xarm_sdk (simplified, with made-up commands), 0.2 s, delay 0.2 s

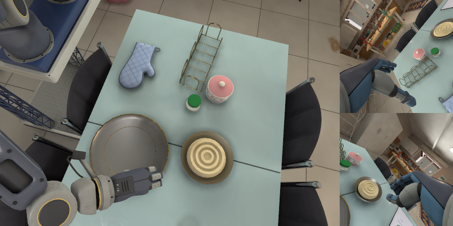R 724 -448 279, 29 27 -92, 84 39 38, 14, tips 13 26 104, 18 51 105, 3 54 105, -10 54 102. L 621 85 394, 0 0 -100, -100 0 0, 81, tips 13 10 103, 18 -89 104, 3 -89 105, -11 -90 102. Camera 762 -481 807, -5 36 -93, 97 25 5
right.set_servo_cartesian([724.3, -447.8, 279.0, 157.8, -6.8, 117.4])
right.set_gripper_position(143)
right.move_thumb(13.1, 26.3, 103.7)
right.move_index(17.6, 51.1, 105.1)
right.move_middle(3.4, 53.7, 105.1)
right.move_ring(-10.5, 54.0, 102.4)
left.set_servo_cartesian([620.9, 84.7, 394.4, 179.9, 0.0, -90.0])
left.set_gripper_position(850)
left.move_thumb(12.6, 10.3, 103.3)
left.move_index(17.8, -89.0, 104.3)
left.move_middle(3.4, -89.5, 105.3)
left.move_ring(-10.6, -90.1, 102.1)

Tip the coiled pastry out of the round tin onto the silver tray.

right.set_servo_cartesian([775.1, -429.0, 195.6, 150.2, -3.6, 124.3])
right.set_gripper_position(162)
right.move_thumb(13.1, 25.5, 104.8)
right.move_index(17.7, 53.2, 105.1)
right.move_middle(3.4, 53.9, 105.1)
right.move_ring(-10.5, 54.3, 102.5)
left.set_servo_cartesian([620.9, 84.8, 394.4, 179.9, 0.0, -89.9])
